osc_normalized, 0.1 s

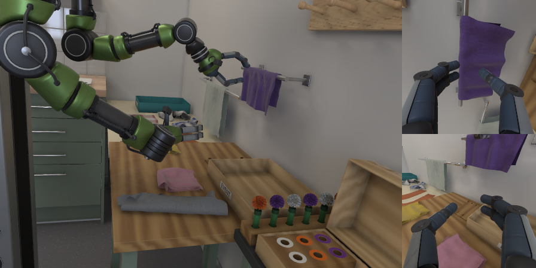R 421 27 181, 77 63 -3, 62 -75 21, 42, tips 0 -30 145, 12 29 147, -12 29 147. L 599 118 369, 98 0 -19, -19 0 -98, 34, tips 0 26 146, 12 -25 147, -12 -25 147. Camera 199 -919 455, 25 93 -28, 97 -23 10

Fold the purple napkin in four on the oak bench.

[-0.014, -0.098, 0.016, 0.035, -0.034, -0.084, 0.30, 0.000, 0.000, 0.000, 0.000, 0.007, 0.002, 0.000, 0.007, 0.002, 0.028, -0.092, 0.016, 0.000, -0.014, 0.022, 0.44, 0.000, 0.000, 0.000, 0.000, 0.000, 0.000, 0.000, 0.000, 0.000]
